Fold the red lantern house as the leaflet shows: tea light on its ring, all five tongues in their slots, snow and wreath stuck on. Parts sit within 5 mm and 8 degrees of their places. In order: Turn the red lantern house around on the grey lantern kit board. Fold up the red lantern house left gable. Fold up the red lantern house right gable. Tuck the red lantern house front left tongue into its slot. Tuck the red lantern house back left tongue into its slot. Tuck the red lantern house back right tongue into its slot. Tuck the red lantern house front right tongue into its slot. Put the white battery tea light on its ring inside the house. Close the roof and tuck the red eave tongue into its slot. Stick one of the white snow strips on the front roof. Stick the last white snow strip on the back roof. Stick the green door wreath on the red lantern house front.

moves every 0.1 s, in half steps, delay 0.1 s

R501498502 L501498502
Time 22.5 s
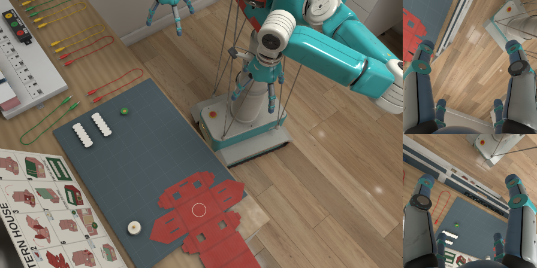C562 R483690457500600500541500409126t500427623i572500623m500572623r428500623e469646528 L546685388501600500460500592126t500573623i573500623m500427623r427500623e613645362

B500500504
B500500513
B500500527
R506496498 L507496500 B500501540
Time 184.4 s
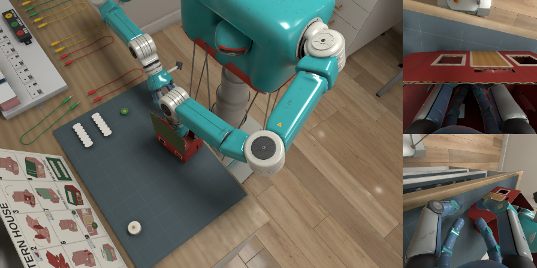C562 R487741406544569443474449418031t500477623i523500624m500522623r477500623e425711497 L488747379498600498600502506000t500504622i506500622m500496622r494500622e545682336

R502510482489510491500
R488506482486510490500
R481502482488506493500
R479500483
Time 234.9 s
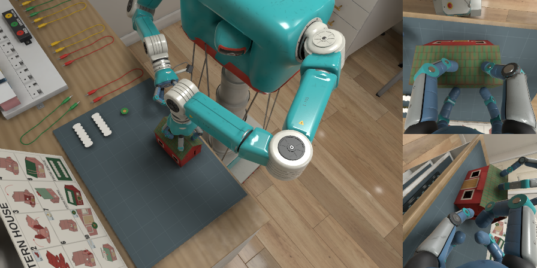C562 R489734400523542412420456458006t500500623i519500591m500519591r481500591e458737512 L494724369499600500600501495050t500532623i533500623m500468623r468500623e555667329

R559498456500562500500e723558456
R561496447500558500500e690524443
R553494446500540500500e619504440 Li496500500
R538494453501522502500e551496447 L504514502501500497500
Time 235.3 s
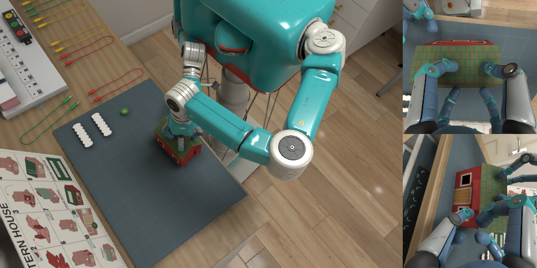C562 R500733390488541410410457492006t500500623i519500591m500519591r481500591e495744501 L494724369499600499600501494050t500532623i533500623m500468623r468500623e555667329

R518500469e521498467
R503506483e514500488 Lr502500500
R494508492
R493506493
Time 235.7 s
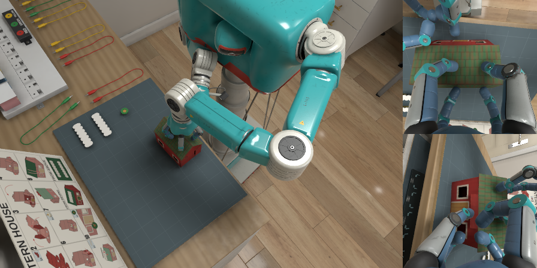C562 R502734385484542411410457495006t500500623i519500591m500519591r481500591e499744497 L494724369498600499600502494050t500532623i533500623m500468623r468500623e555667329

R494504494 Li495500500
R494502494 Lm500502500
R494500494
R494500494
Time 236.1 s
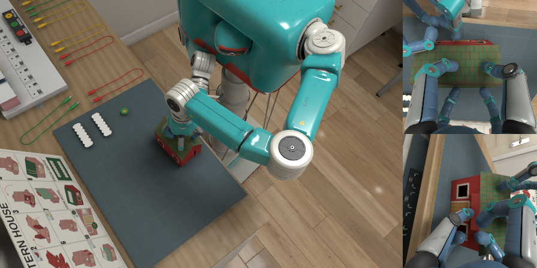C562 R501735384485542411410456495006t500500623i519500591m500519591r481500591e498744496 L494724370498600499600502494050t500532623i533500623m500468623r468500623e555667329

R495500496 Lr503500500
R495498496
hold
Li494500499
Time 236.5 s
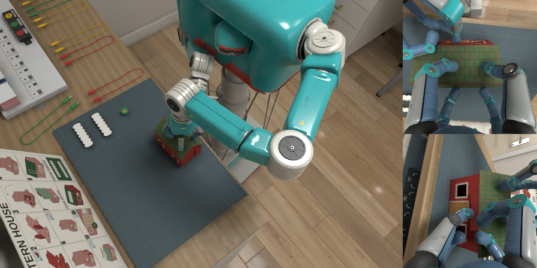C562 R500735383485542411410457495006t500499624i519500591m500519591r481500591e497744496 L494724370498600500600502495050t500532623i533500623m500468623r468500623e555667329

hold
Rt500501499
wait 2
R493492526500492500500t500502499 L512488492
R486486555500478500500 L523464480
R467482570500460500500t500501500e366496562 L536448460i498500500r501500500e549462480
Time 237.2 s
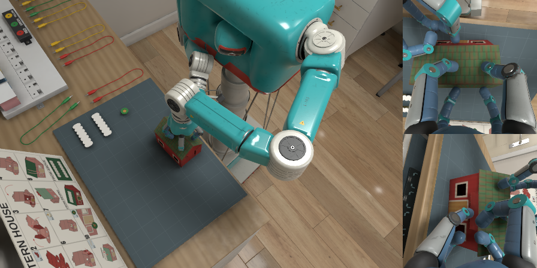C562 R500735385487542410410456493006t500500623i519500591m500519591r481500591e496744497 L495724369499600500600501495050t500532623i530500623m500468623r469500623e556667329

R445480570498446501500t500500501e304470563 L552448444i503500501m500499500r499500500
R438478551498440501500t500499501e282436548 L558456432r498500500
R441478530500440500500 L560464431i503500500
R443476516502444499500 L561468433i502500500
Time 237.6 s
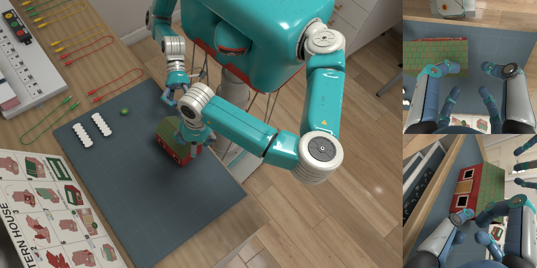C562 R491732399519542411419456462005t500500623i519500591m500519591r481500591e460739509 L505714358500600500600500495049t500532623i530500623m500469623r470500623e570659324

R445476510506450501500e329356489 L560470434
R445476508512456507500e354338472 L558470435
R448474505529476522500e400364454 L552474444
R456472505543498536500e442402435 L539480457
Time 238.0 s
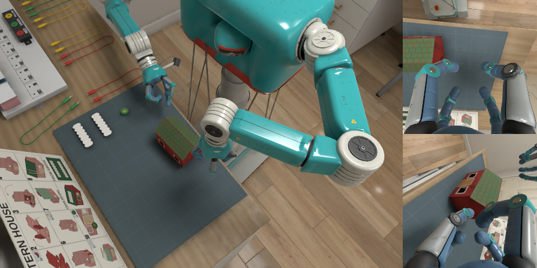C562 R480728402549546426440456433006t500500624i519500591m500519591r481500591e424710507 L518708344500600500600500495050t500532623i531500623m500468623r469500623e587655323

R464472504550506543500 L522488478
R462474504551508545500 L507494493
R461476502551508545500
R463474503550508546500 L501498502
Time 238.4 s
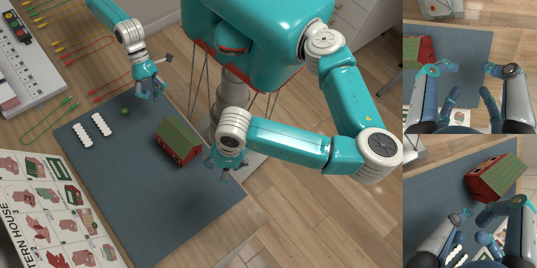C562 R470724403529580448451466420006t500500624i519500591m500519591r481500591e414690491 L523705338500600500600500495050t500532623i531500623m500468623r468500623e594653323

R466474503550508546500
R466476503549508544500
R471480503542506537500
R479486502532504527500
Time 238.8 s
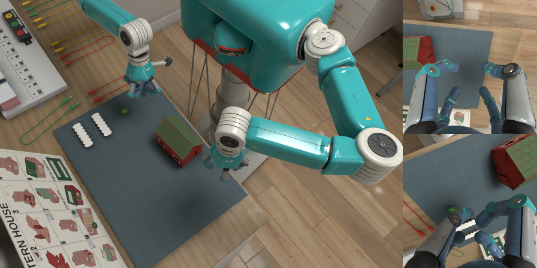C562 R461719404497598479455480413006t500500624i519500591m500519591r481500591e416674470 L523705338500600500600500495050t500532623i531500623m500468623r468500623e594653323

R489492502517502515500
hold
hold
hold
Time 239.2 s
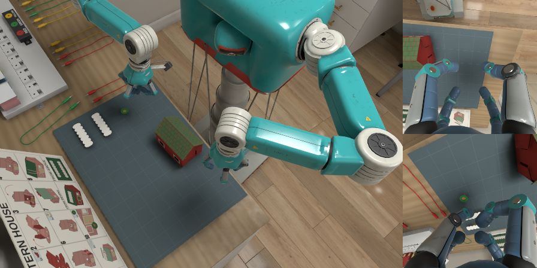C562 R458718405483598494456487411006t500500624i519500591m500519591r481500591e419669462 L523705338500600500600500495050t500532623i531500623m500468623r468500623e594653323

Ri500500501
Rt500490504i505500511m500503509r494500511
Rt500466508i528500528m500517526r472500528
Rt500445504i557500526m500540532r443500526
